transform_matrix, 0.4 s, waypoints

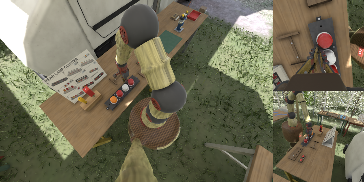R 447 -35 77, 0 0 -100, -100 -2 0, 7. Base. Camera 23 156 897, 31 -24 -92, -60 -80 0
matrix: 0.024 -1.000 -0.003 0.447 -1.000 -0.024 0.000 -0.035 0.000 0.003 -1.000 0.077; gripper: 0.007
base: 0.000 0.000 0.000

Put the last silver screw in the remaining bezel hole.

matrix: 0.025 -1.000 -0.004 0.447 -1.000 -0.025 -0.006 -0.037 0.006 0.004 -1.000 0.077; gripper: 0.000
